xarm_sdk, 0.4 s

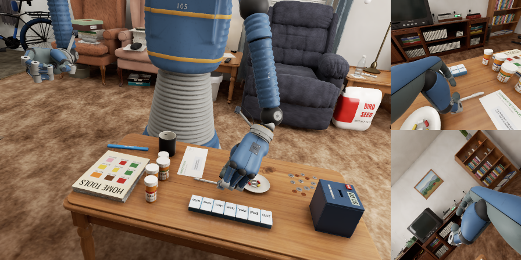R 769 -287 384, 59 80 -10, 80 -57 18, 20, tips 29 43 176, 31 107 178, 11 70 120, -18 65 107. L 759 351 37, -1 -42 -91, -100 1 0, 12, tips 30 -48 176, 32 -102 179, 10 -69 120, -19 -64 106. Camera 1558 374 671, -87 -15 -47, -22 97 8
right.set_servo_cartesian([769.3, -286.6, 383.6, 119.3, -78.0, 114.9])
right.set_gripper_position(108)
right.move_thumb(29.4, 42.9, 176.2)
right.move_index(30.9, 106.7, 178.3)
right.move_middle(10.7, 69.9, 119.5)
right.move_ring(-18.4, 64.7, 106.7)
left.set_servo_cartesian([759.5, 350.8, 37.0, 179.9, -24.9, -90.7])
left.set_gripper_position(65)
left.move_thumb(29.5, -48.1, 176.0)
left.move_index(31.6, -102.0, 178.6)
left.move_middle(10.3, -69.5, 119.7)
left.move_ring(-18.5, -64.3, 106.1)

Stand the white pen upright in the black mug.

right.set_servo_cartesian([769.4, -286.5, 383.6, 118.9, -77.9, 115.3])
right.move_thumb(29.2, 43.2, 176.2)
right.move_index(30.7, 106.8, 178.3)
right.move_middle(10.6, 70.1, 119.2)
right.move_ring(-19.1, 64.7, 106.8)
left.set_servo_cartesian([760.1, 350.8, 25.5, 180.1, -24.8, -90.7])
left.move_thumb(29.5, -48.3, 175.9)
left.move_index(31.6, -101.8, 178.6)
left.move_middle(10.2, -69.7, 120.1)
left.move_ring(-18.6, -64.3, 106.9)
